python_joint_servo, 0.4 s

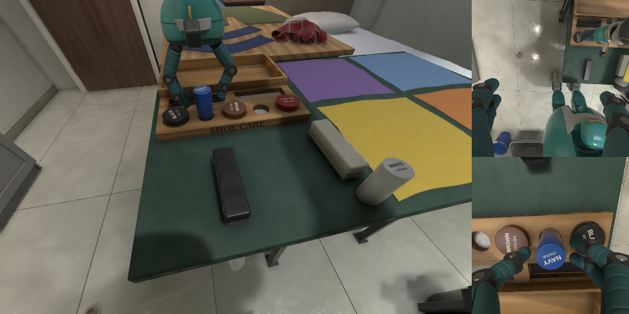R joints 91 27 -86 71 91 -76 -29, 510 -21 866, 1 1 -100, -1 100 1, 50, tips 0 -35 146, 12 33 147, -12 33 147. L joints 114 63 -60 92 -63 116 -26, 399 182 1254, 0 0 -100, 0 -100 0, 126, tips 0 75 145, 12 -74 147, -12 -74 147. Torso joints 486. Base. Head -12 48. Camera 185 -16 1041, 65 -14 -74, -21 -98 0
right.servo_j([1.580, 0.480, -1.494, 1.243, 1.588, -1.320, -0.501])
right.gripper.move(0.050)
right.move_thumb(0.000, -0.035, 0.146)
right.move_index(0.012, 0.033, 0.147)
right.move_middle(-0.012, 0.033, 0.147)
left.servo_j([1.984, 1.099, -1.046, 1.608, -1.092, 2.019, -0.460])
left.gripper.move(0.126)
left.move_thumb(0.000, 0.075, 0.145)
left.move_index(0.012, -0.074, 0.147)
left.move_middle(-0.012, -0.074, 0.147)
torso.move(0.486)
base.move(0.000, 0.000, 0.000)
head.move(-0.209, 0.839)

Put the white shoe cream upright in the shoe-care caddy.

right.servo_j([1.643, 0.532, -1.486, 1.308, 1.642, -1.358, -0.481])
right.move_middle(-0.012, 0.032, 0.146)
left.servo_j([1.982, 1.098, -1.048, 1.606, -1.093, 2.018, -0.461])
